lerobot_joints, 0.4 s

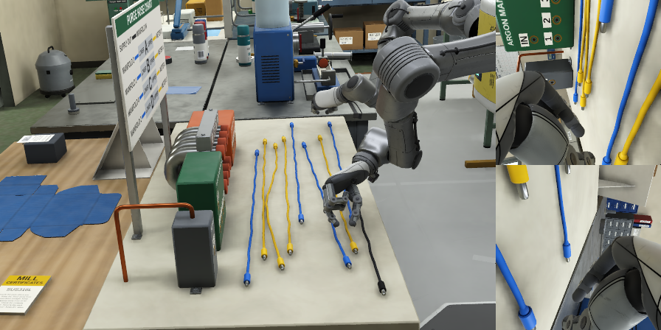R joints 44 80 -93 121 -2 -88 69, 518 -531 57, 1 -82 -57, 100 -1 3, 9, tips 16 33 134, 17 69 135, 7 47 80, -11 43 71. L joints 85 48 -131 125 31 -104 101, 546 339 58, -1 82 -58, -100 -4 -4, 10, tips 15 -32 134, 17 -69 135, 7 -47 78, -11 -43 71. Torso joints 767. Base. Camera 702 1628 724, 4 -93 -37, -100 -2 -5
{"right_j1.pos": 44.4, "right_j2.pos": 80.0, "right_j3.pos": -92.8, "right_j4.pos": 120.7, "right_j5.pos": -2.0, "right_j6.pos": -88.1, "right_j7.pos": 68.8, "right_grip.pos": 8, "right_thumb_x.pos": 15.6, "right_thumb_y.pos": 33.0, "right_thumb_z.pos": 134.4, "right_index_x.pos": 16.6, "right_index_y.pos": 68.8, "right_index_z.pos": 135.2, "right_middle_x.pos": 7.2, "right_middle_y.pos": 46.7, "right_middle_z.pos": 79.9, "right_ring_x.pos": -11.1, "right_ring_y.pos": 43.1, "right_ring_z.pos": 71.3, "left_j1.pos": 85.2, "left_j2.pos": 48.1, "left_j3.pos": -131.4, "left_j4.pos": 125.2, "left_j5.pos": 30.8, "left_j6.pos": -103.9, "left_j7.pos": 100.7, "left_grip.pos": 10, "left_thumb_x.pos": 15.4, "left_thumb_y.pos": -31.6, "left_thumb_z.pos": 134.1, "left_index_x.pos": 16.6, "left_index_y.pos": -68.9, "left_index_z.pos": 135.4, "left_middle_x.pos": 7.0, "left_middle_y.pos": -47.1, "left_middle_z.pos": 78.1, "left_ring_x.pos": -10.7, "left_ring_y.pos": -43.3, "left_ring_z.pos": 71.3, "t1.pos": 767.4, "forward.pos": 0.0, "left.pos": 0.0, "turn_left.pos": 0.0}

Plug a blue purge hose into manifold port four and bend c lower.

{"right_j1.pos": 53.3, "right_j2.pos": 79.6, "right_j3.pos": -92.7, "right_j4.pos": 116.2, "right_j5.pos": 5.1, "right_j6.pos": -83.8, "right_j7.pos": 63.4, "right_grip.pos": 8, "right_thumb_x.pos": 15.4, "right_thumb_y.pos": 33.4, "right_thumb_z.pos": 134.3, "right_index_x.pos": 16.6, "right_index_y.pos": 69.2, "right_index_z.pos": 135.0, "right_middle_x.pos": 7.1, "right_middle_y.pos": 46.8, "right_middle_z.pos": 79.6, "right_ring_x.pos": -11.1, "right_ring_y.pos": 43.1, "right_ring_z.pos": 71.4, "left_j1.pos": 91.0, "left_j2.pos": 42.2, "left_j3.pos": -124.8, "left_j4.pos": 120.8, "left_j5.pos": 40.2, "left_j6.pos": -103.2, "left_j7.pos": 95.1, "left_grip.pos": 9, "left_thumb_x.pos": 15.6, "left_thumb_y.pos": -32.1, "left_thumb_z.pos": 134.0, "left_index_x.pos": 16.3, "left_index_y.pos": -68.9, "left_index_z.pos": 135.1, "left_middle_x.pos": 6.9, "left_middle_y.pos": -47.2, "left_middle_z.pos": 79.4, "left_ring_x.pos": -10.6, "left_ring_y.pos": -43.4, "left_ring_z.pos": 71.1, "t1.pos": 766.5, "forward.pos": 0.1, "left.pos": -0.1, "turn_left.pos": 0.0}
